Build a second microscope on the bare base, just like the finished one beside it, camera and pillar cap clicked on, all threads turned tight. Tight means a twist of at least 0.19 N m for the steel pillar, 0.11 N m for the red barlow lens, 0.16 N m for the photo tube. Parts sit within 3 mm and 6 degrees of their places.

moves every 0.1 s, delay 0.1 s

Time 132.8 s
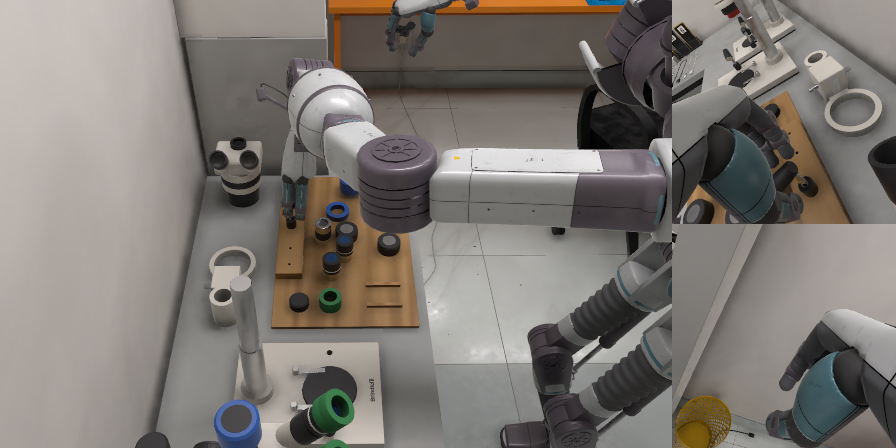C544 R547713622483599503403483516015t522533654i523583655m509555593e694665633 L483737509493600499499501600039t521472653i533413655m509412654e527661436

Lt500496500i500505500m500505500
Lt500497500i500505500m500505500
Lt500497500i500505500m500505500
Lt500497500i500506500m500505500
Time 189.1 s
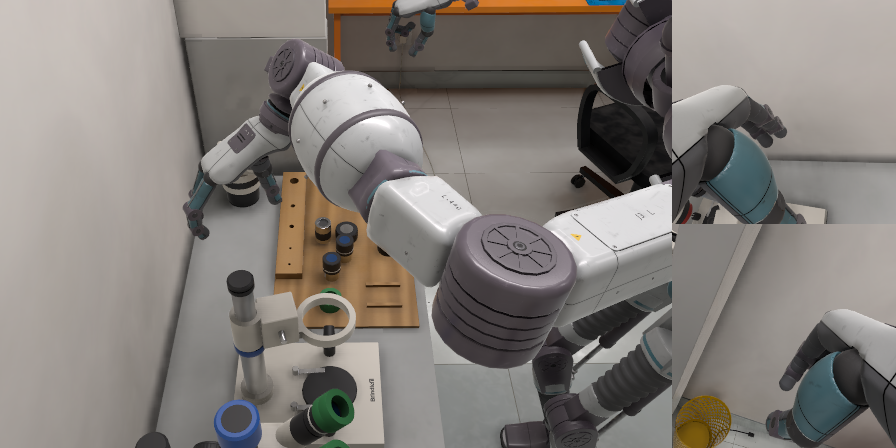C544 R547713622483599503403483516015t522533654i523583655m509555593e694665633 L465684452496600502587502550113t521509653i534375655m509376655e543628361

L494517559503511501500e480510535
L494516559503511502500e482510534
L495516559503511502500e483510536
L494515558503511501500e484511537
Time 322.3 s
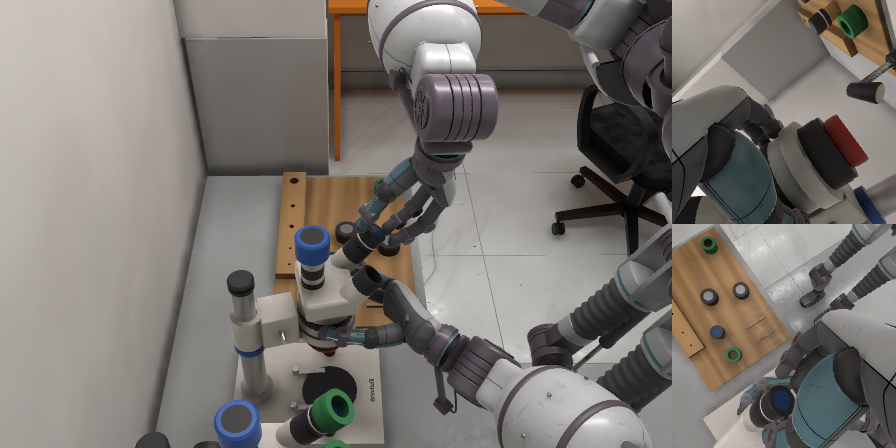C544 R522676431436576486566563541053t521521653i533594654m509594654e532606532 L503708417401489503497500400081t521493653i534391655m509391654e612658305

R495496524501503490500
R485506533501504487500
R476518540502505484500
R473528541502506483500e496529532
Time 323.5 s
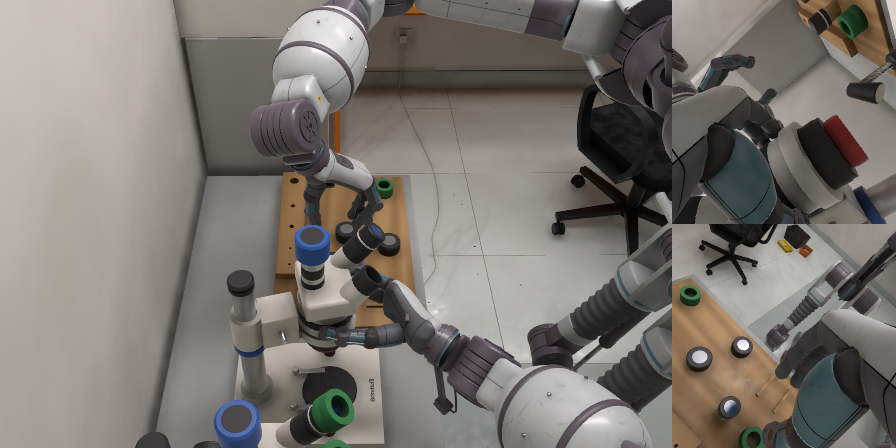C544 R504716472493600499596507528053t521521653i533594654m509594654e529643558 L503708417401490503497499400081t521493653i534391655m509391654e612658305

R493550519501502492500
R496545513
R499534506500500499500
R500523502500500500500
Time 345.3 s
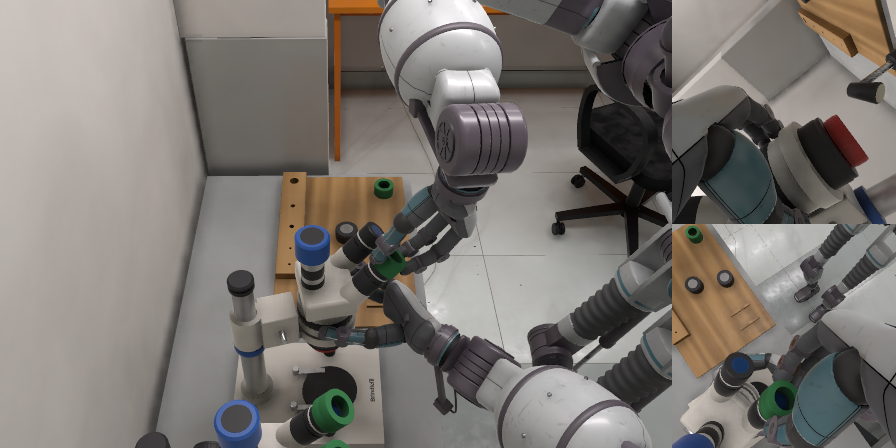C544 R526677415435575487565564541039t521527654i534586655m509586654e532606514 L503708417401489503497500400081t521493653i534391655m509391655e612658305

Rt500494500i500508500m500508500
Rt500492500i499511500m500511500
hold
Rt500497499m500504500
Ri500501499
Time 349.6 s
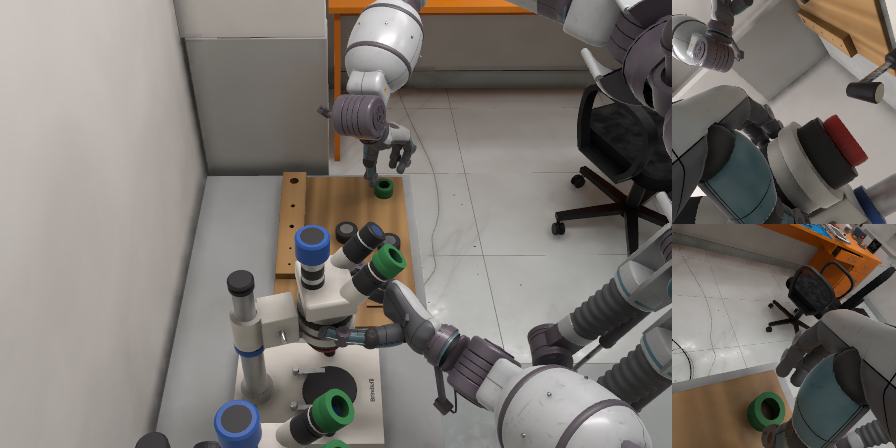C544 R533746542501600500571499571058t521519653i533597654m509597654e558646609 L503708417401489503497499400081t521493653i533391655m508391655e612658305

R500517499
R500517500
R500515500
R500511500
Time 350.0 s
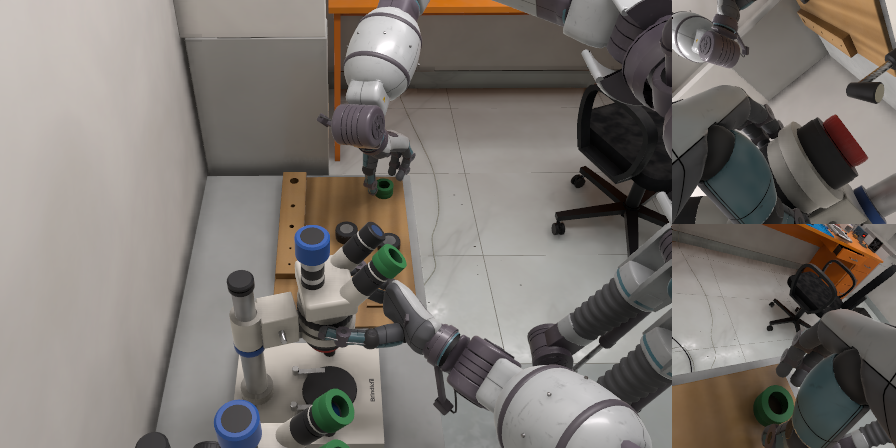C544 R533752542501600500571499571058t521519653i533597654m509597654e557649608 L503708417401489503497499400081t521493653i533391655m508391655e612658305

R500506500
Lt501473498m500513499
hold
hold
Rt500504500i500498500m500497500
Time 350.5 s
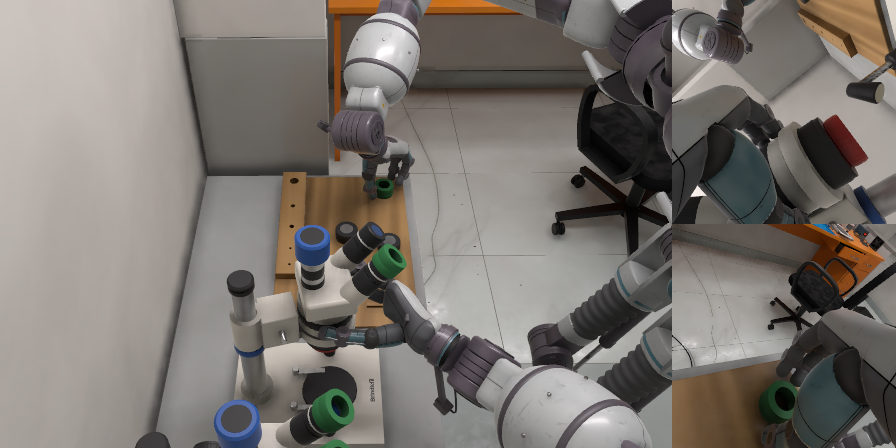C544 R533755542501600500571499571057t521519653i533597654m509596654e557650608 L503708417401489503497499400081t521492653i533391655m509391655e612658305

Rt500505500i500496500m500495500
hold
Rt500504500i500496500m500495500
Rt500503500i500497500m500495500
Rt500503500i500497500m500495500
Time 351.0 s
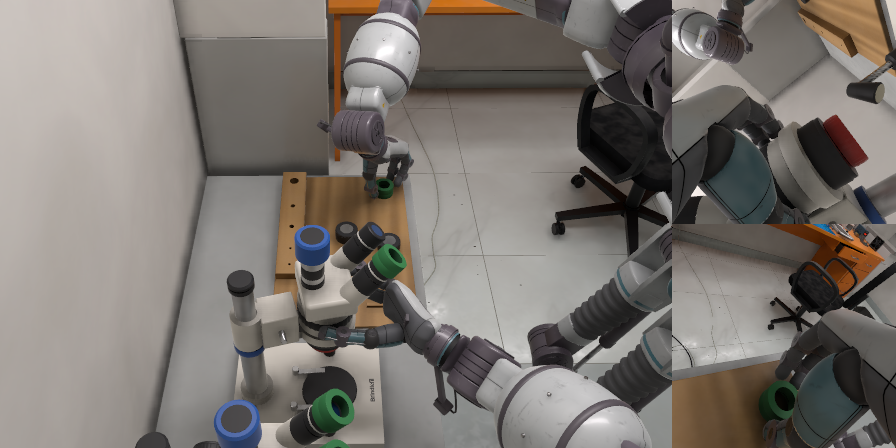C544 R533755542501600500571499571046t522525653i533592654m509590654e557650608 L503708417401489503497499400081t521492653i533391655m509391655e612658305

Rt500503500i500497500m500495500
Rt500503500i500497500m500495500
Rt500503500i500497500m500495500
Rt500499500i500497501m499500500
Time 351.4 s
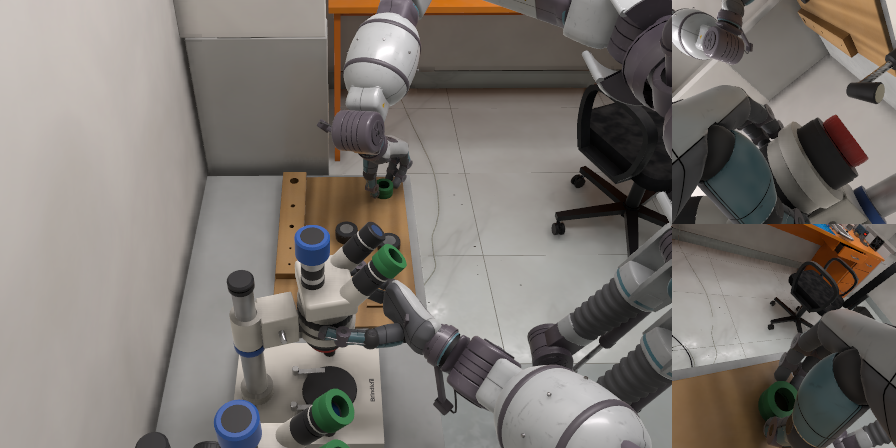C544 R533755542501600500571499571039t522527653i533588654m509585655e557650608 L503708417401489503497499400081t521492653i533391655m509391655e612658305

Ri500497501m500501500
Ri500497500
Ri500495500
Ri500495500
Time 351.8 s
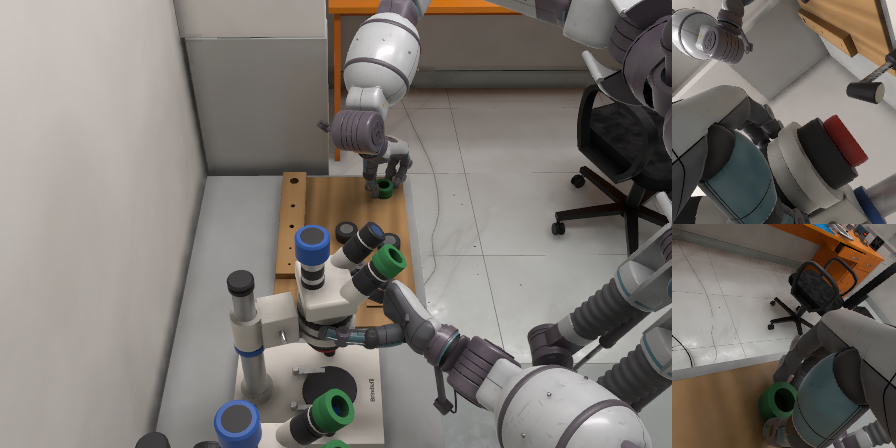C544 R533755542501600500571499571039t522526653i533585655m509585655e557650608 L503708417401489503497499400081t521492653i533391655m509391655e612658305

Ri500495500
Rt500504500i500500499m500498500
Rt500508499i500500499m500497499
Rt501509499m500497499
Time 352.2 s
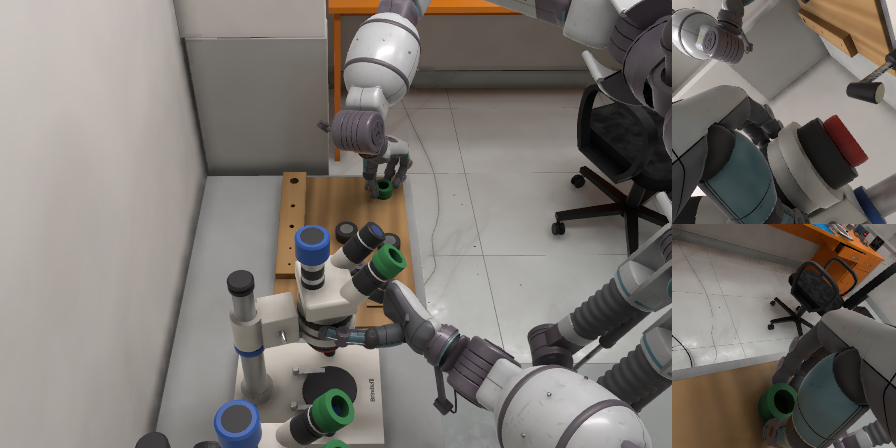C544 R533755542501600500571499571037t521527653i534584654m509584654e557650608 L503708417401489503497499400081t521492653i533391655m509391655e612658305

Ri500496499m500497499
Rt501507499m500496499
Ri499495499
Rt500507499
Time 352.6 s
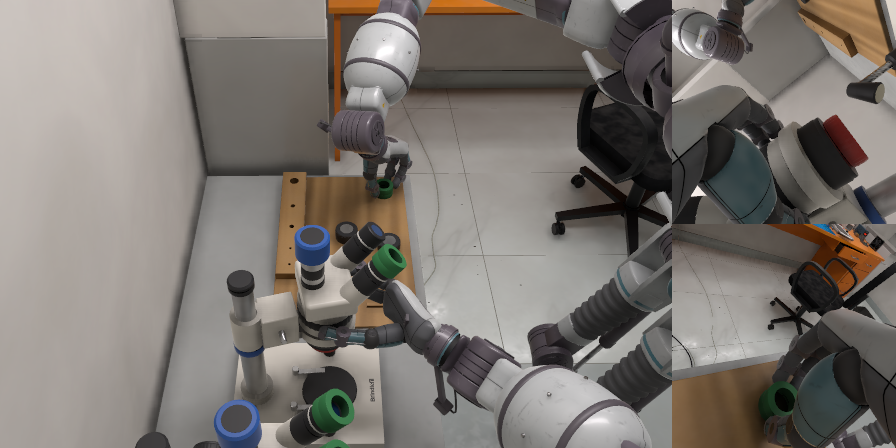C544 R533755542501600500571499571036t522528653i534583654m509584654e557650608 L503708417401489503497499400081t521492653i533391655m509391655e612658305

Rt500508499
R500495500
R500487499e500490500
R499476492500500501500
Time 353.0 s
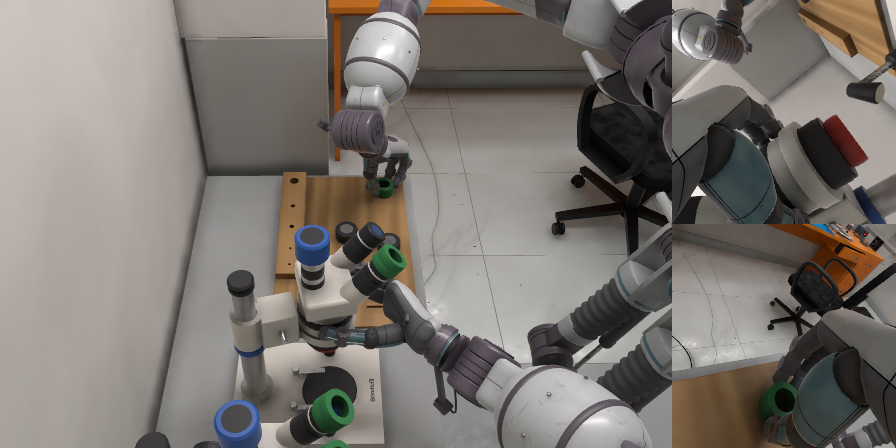C544 R533752542501600500571499571035t522528653i533583654m509584654e557649608 L503708418401489503497499400081t521492653i533391655m509391655e612658305

R498467480500499502500
R497462467500499503500
R496460457499498505500t501509498i500495499m499495498
R496461451499498507500t501510498e479479473
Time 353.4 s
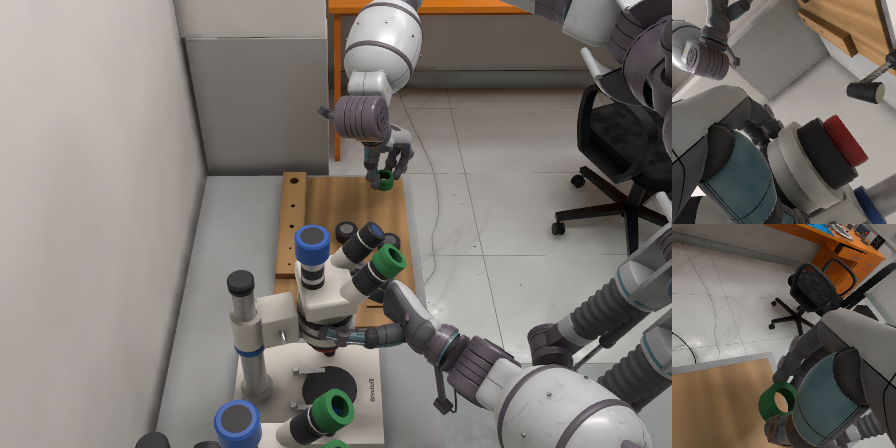C544 R531737530495600500569503572035t522528653i534583654m509584654e552642603 L503708418401489503497499400081t521492653i533391655m509391655e612658305

R497462448498498508500t501511498i499494499m499494498e478477469
R497462448498498508500e479477468
R498463448498497508500e480478466
R498463448498497509500m500495499e481477463
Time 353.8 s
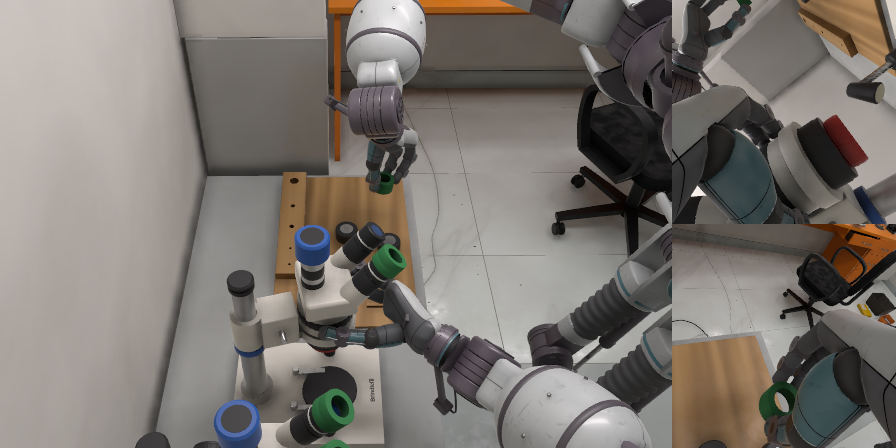C544 R529722509484599497566513574035t522528653i533583654m508583654e544632589 L503708417401489503497499400081t521492653i533391655m509391655e612658305

R499463448498497510500e482477460
R500462448498497510500e484475460
R501462449498497510500e486475457
R501462449498497510500e489472458
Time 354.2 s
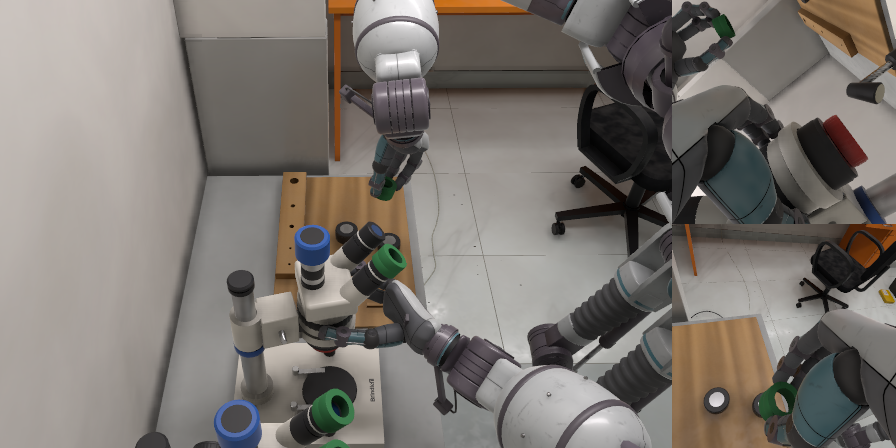C544 R529706487470595494560524576035t522528653i533583654m509583654e537622572 L503708417401489503497499400081t521492653i533391655m509391655e612658305

R501462449498497511500t500509498i500495499m500496498
R503463449498497511500t500508499i500496499m500496499
R504463449499496511500
R504463448499496511500
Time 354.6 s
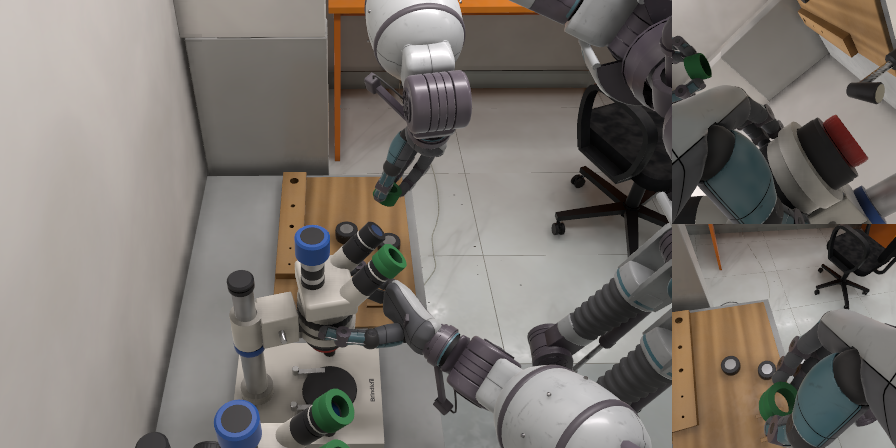C544 R529690466455589491552534578035t522528653i534583654m509584654e534610552 L503708418401489503497499400081t521492653i533391655m509391655e612658305

R503464447498496512500e502471449
R503467448498497512500e505471449
R503468448499497512500
R501476453499497510500e509476453
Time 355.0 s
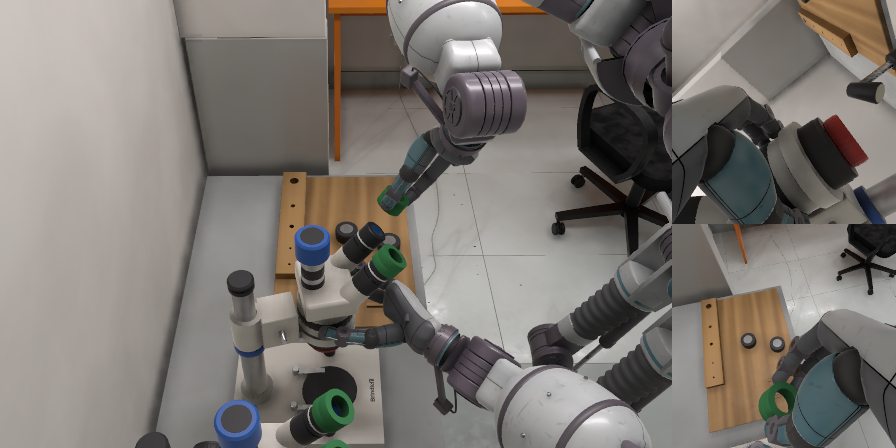C544 R529675444442580488542543580035t522528653i534583654m509583655e535599531 L503708417401489503497499400081t521492653i533391655m509391655e612658305

R498485462499497507500t500510498i499495499m500495498e513473464
R494496476499498505500t500512498e512478476
R491504489e505492488
R491508497e499502497
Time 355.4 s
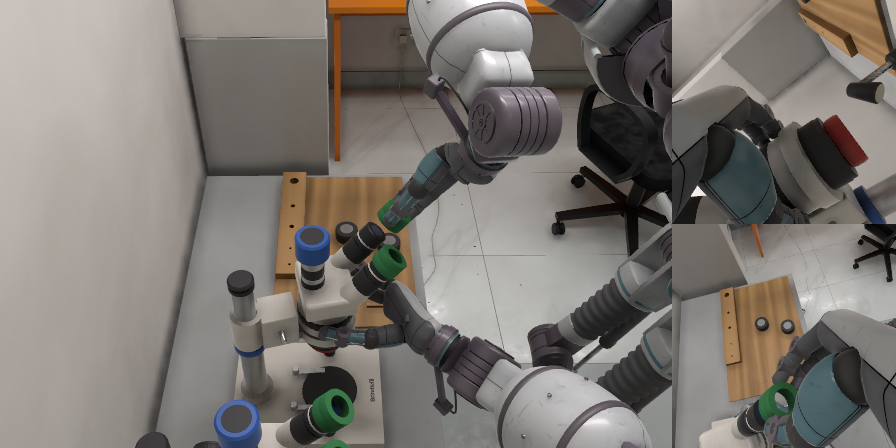C544 R527672432436575486536546581035t521528653i534583654m509584654e539591519 L503708417401489503497500400081t521492653i533391655m509390655e612658305

Rt501507499i499496499m500496499
hold
hold
hold
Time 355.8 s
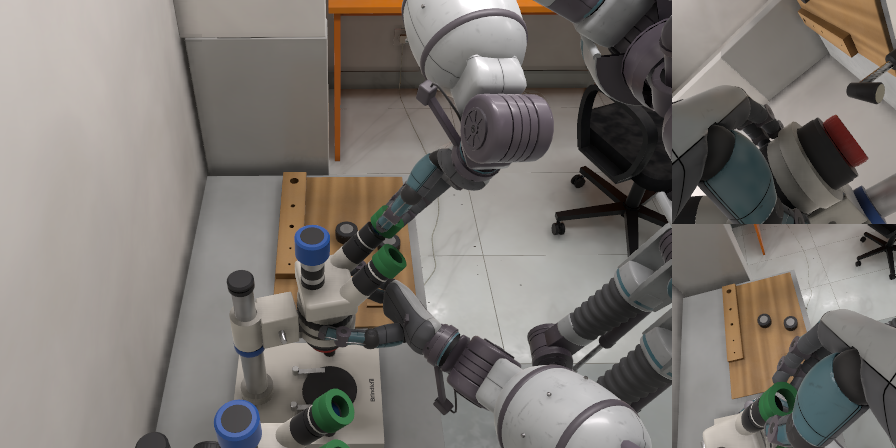C544 R526673432436575485536547581035t522528653i533583654m509584654e539592519 L503708417401489503497499400081t521492653i533391655m509390655e612658305

R501503501499500505500
R502506502498500510500
R503507502497500513500
R503506501497500512500
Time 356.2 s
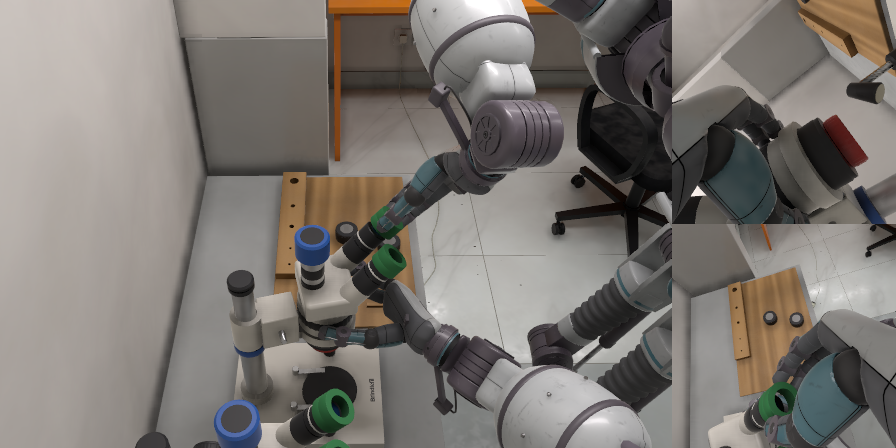C544 R526675432428567483530553579035t522528653i533583654m509583654e540590518 L503708417401489503497499400081t521492653i533391655m509390655e612658305

R500505501498500507500
R498504500
R497502500
R497500499
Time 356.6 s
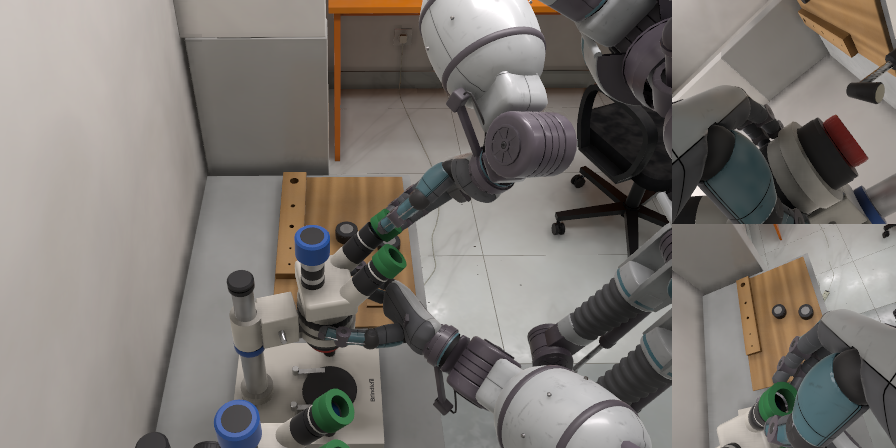C544 R526676432424562482527556578035t522528653i533583654m509583654e540590517 L503708417401489503497499400081t521492653i533391655m509390655e612658305

R497498499
R497498499
R497498499501500496500
R496498499502500491500
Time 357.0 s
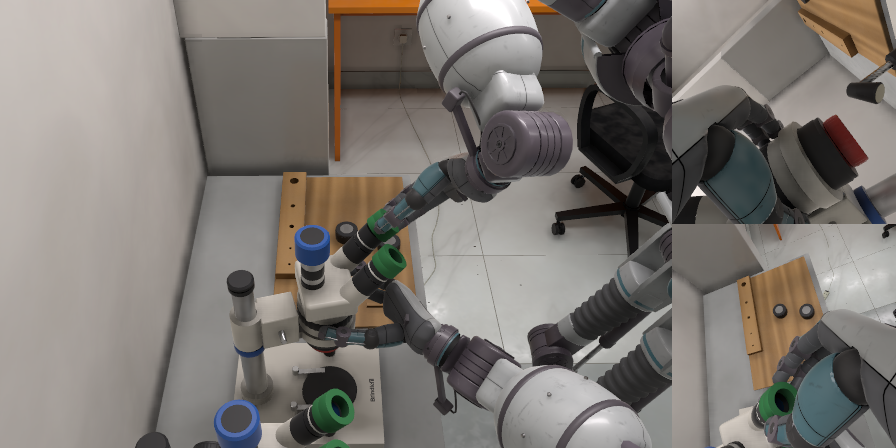C544 R525675432425564482528555579035t522528653i533583654m509583654e540590517 L503708417401489503497499400081t521492653i533391655m509390655e612658305

R496498499503500488500
R496499500503500489500
R497500500502500493500
R499502499
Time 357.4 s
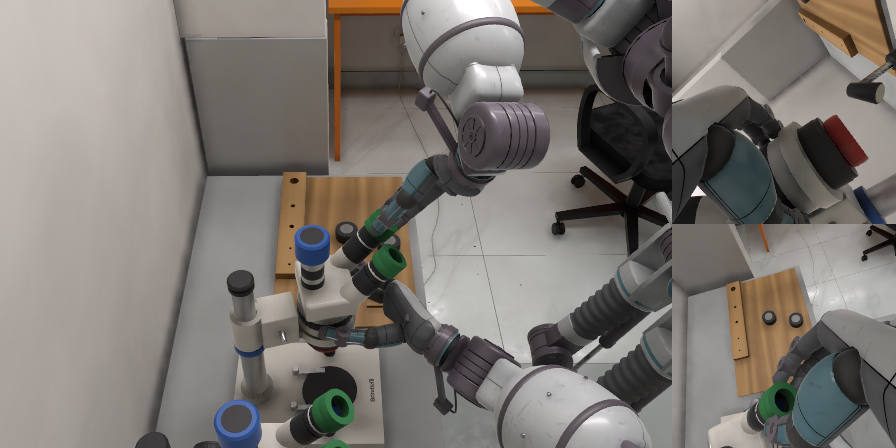C544 R523675432435575485536547581035t522528653i533583654m509583654e538593519 L503708417401489503497499400081t521492653i533391655m509390655e612658305

R500502499
hold
hold
R499502500t500508498m500497499
R498503499
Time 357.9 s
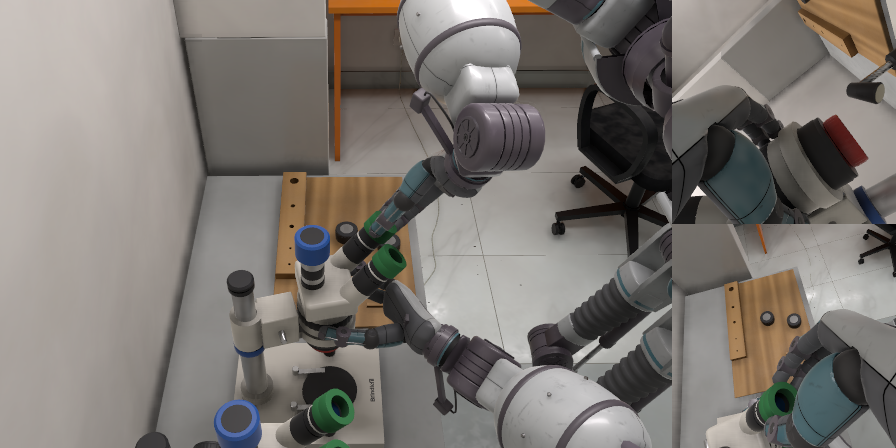C544 R523676432435575485536547581035t522528653i533583654m509583654e538594519 L503708417401489503497499400081t521492653i533391655m509390655e612658305

R497504498
R497504498
R498503499
hold
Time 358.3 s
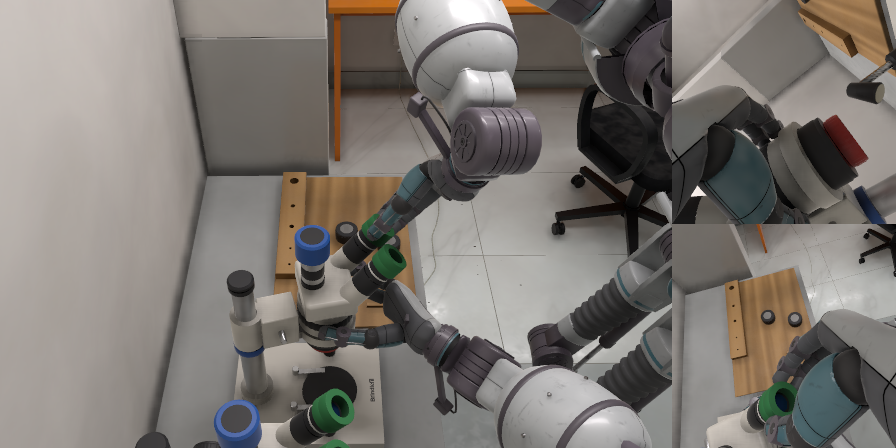C544 R522677431435575485536547581035t522528653i533583654m509584654e537595518 L503708417401489503497499400081t521493653i533391655m509391655e612658305

Rt500509499m500496499
Rt500510498i499495499
Rt500508499i499496499
Rt500503500i500499500m500499500
Rt500499500i500501500m500501500
hold
Rt500499500i500501500m500501500
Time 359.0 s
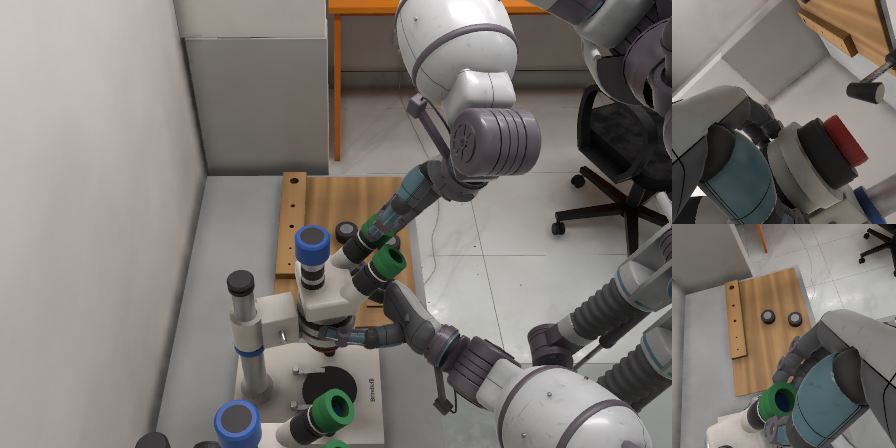C544 R522677431435575485536547581037t522527653i533584655m509584655e537595518 L503708417401489503497499400081t521493653i533391655m509391655e612658305

Rt500499500i500501500m500501500
Rt500497500i500503500m500503500
Rt500493500i500510500m500509500
Rt500491500i500513500m500511500
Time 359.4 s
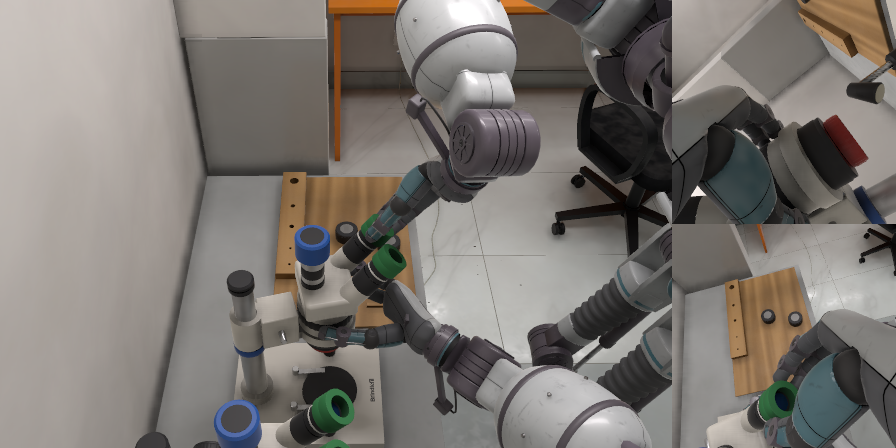C544 R522678431435575485536547581044t521524653i533588655m509588655e537595518 L503708417401489503497499400081t521492653i533391655m509391655e612658305

Rt500494500i500509500
Rt500498500
Rt500501500
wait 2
Lt500479499i500510500m500510499
Lt500493500i500503500m500503500
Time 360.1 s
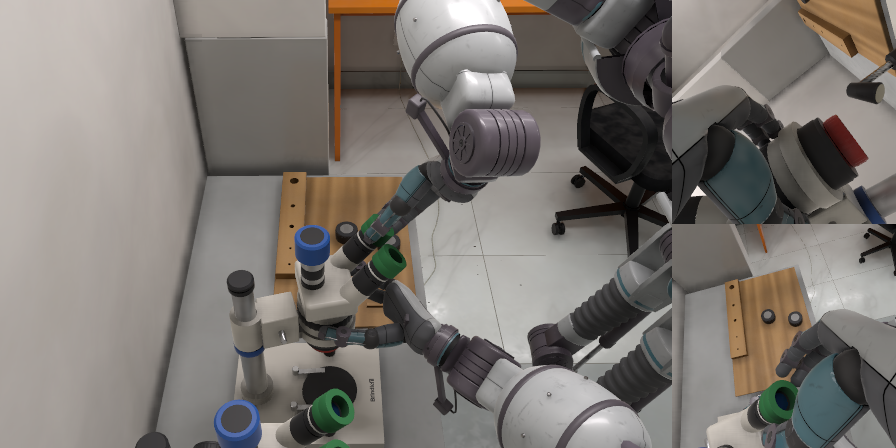C544 R522678431435575485536547581057t521519653i534597655m509597655e537595518 L503708417401489503497500400085t521494653i534390655m509389655e612658305

Lt500501500i500499500m500499500
hold
Lt500501500i500499500m500499500
Li500499500
Lt500502500i500497500m500497500
Lt500508500i500493500m500493500
Lt500511500i500491500m500490500
Li500492500
Lt500504500i500496500m500496500
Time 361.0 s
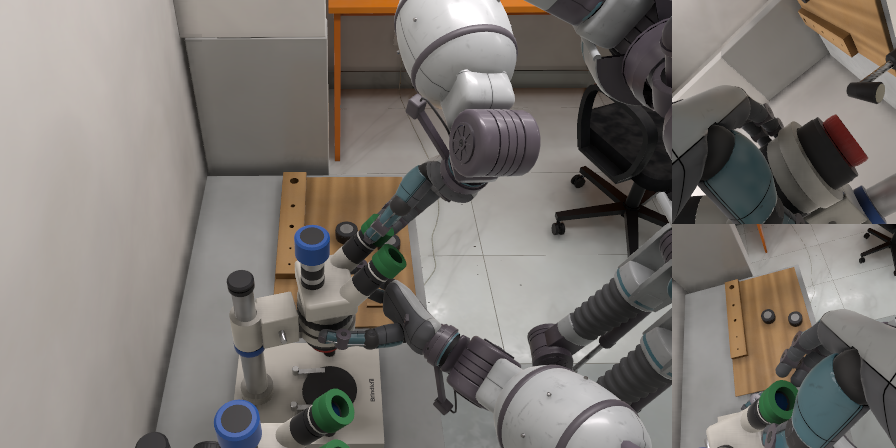C544 R522678431435575485536547581057t521519653i534597655m509597655e537595518 L503708417401489503497500400103t521504653i534381655m509380655e612658305

hold
Li500501500
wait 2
R506493502 L510501500t500496500i500502500m500503500
R512486504 L521502500t500492500i500506500m500506500
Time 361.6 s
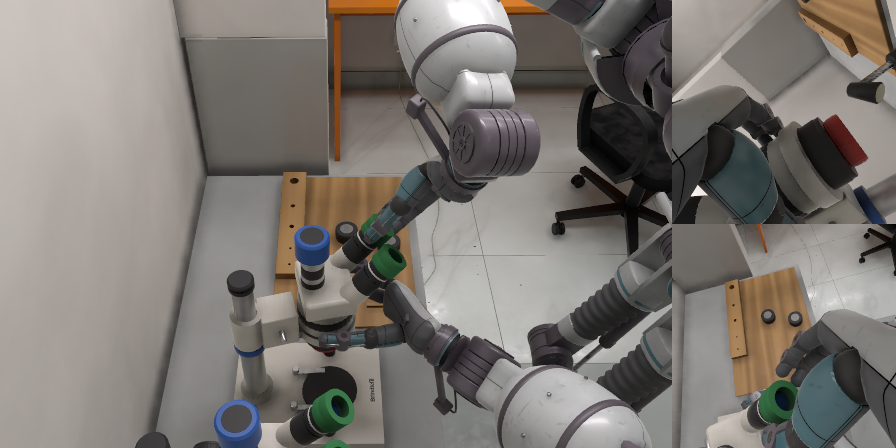C544 R523677431435575485536547581057t521519653i534597655m509597655e537594518 L504708418401490503497500400106t521505653i534380655m509379655e613658304

R516481510502497500500 L530502499t500490500i500509500m500509500
R514482518504493499500e507486517 L534503499499500501500t500489500i500510500m500511500
R503489532508485497500e506488533 L538506500496504505500t500489500i500510500m500511500
R490498545512477495500 L541508504491509509500t500489500i500511500m500511500
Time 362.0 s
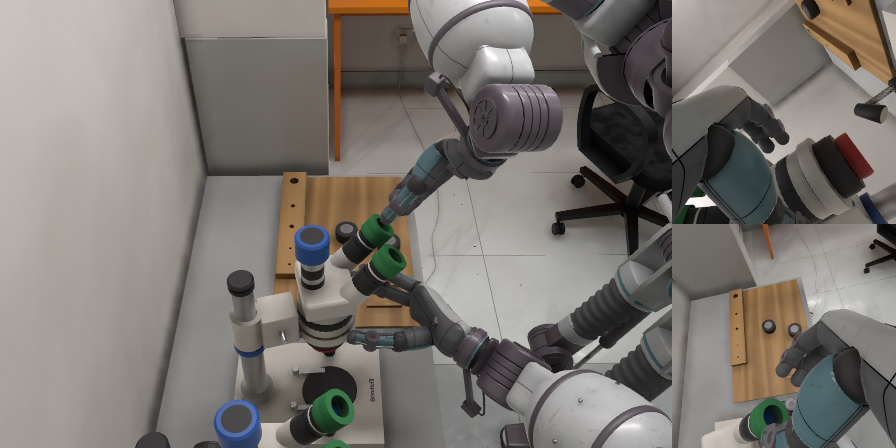C544 R528670438438577482527542587057t521519653i534597655m509597655e540589526 L518710417401487505495497400081t521492653i534391655m509391655e622659302

R480508553515472495500 L544512509486514514500t500490500i500511500m500511500
R474514556516470495500e513489555 L545514516482518517500t500495500i500502500m500503499
R471518555516470496500e517488554 L542516520480520519500t500502500i500500499m500501500
R471518553516470496500e515497556 L536514522479521520500t501500500i500502500m500502500
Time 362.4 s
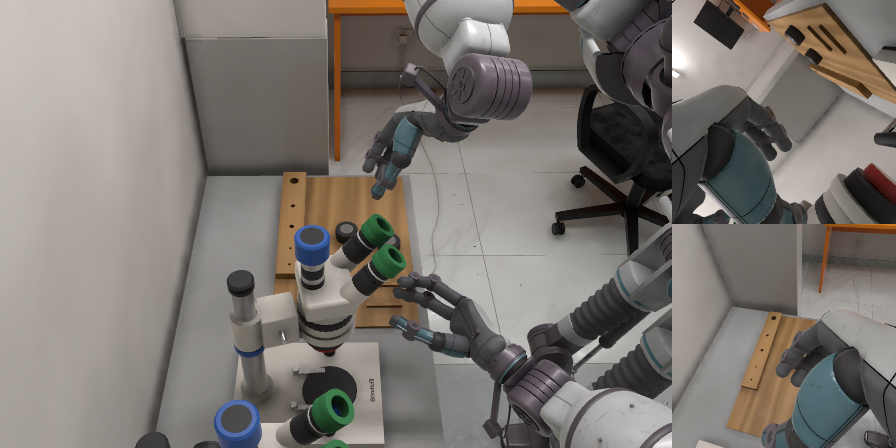C544 R518675460453585476490522597057t521519653i534597655m509597655e544587549 L536714424410470531477471407066t521484653i534398655m509399654e630658301

R470523552516470496500e511510557 L531516525479522519500t500498500i500502500m500502500
R468523552516469497500e512516558 L525514527480522519500t501486499i499507500m500507499e492504501
R468526551516469497500e512524559 L521514528480522519500t500498500i500501500m500501500
R470528549516469498500e515523555 L519513528480522519500t500495500i500504500m500503500
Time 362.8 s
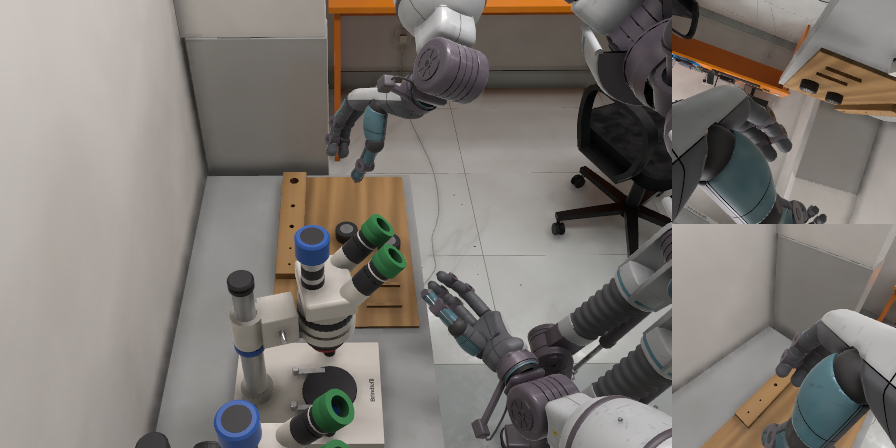C544 R507686482469593479449502586057t521519653i534597655m509597655e549594573 L549720436434463565464439429053t522477653i533404654m509404654e628660301

R471528546516470499500e518518549 L516509529480523520500t499505500i500498500m500498500
R473530544516470499500e520516545 L514509529480523520500t500503500i500499500m500499500
R475532544516469498500e521522545 L510508529481522520500
R475532544516469498500e521534550 L507507529481522521500e453488513
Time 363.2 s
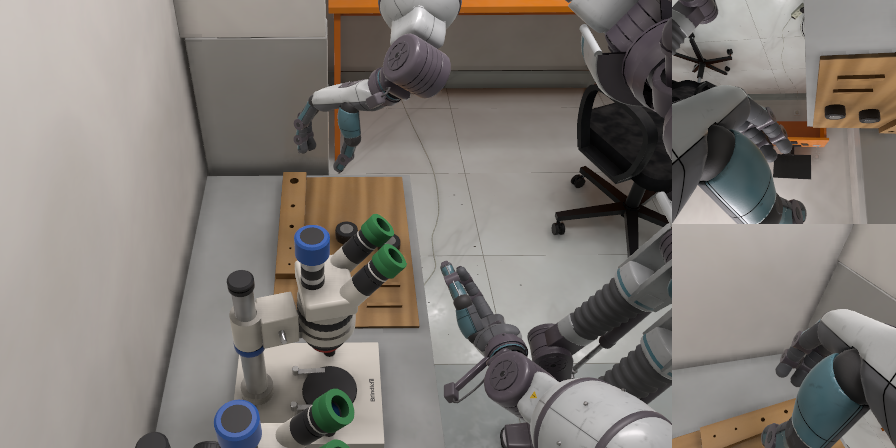C544 R497698500480597490417488555057t521519653i534597655m509597655e557601592 L556724448468470590469414460059t521481653i533402655m509402654e614657304

R477534545515471499500e522551554 L505506530481522521500e450485516
R480534544513475499500e523552550 L503506530481522521500e443478521
R485525536509483500500e522541538 L501503530482522521500e437468527
R489516525504491500500e517531526 L499502529482521521500e434461535
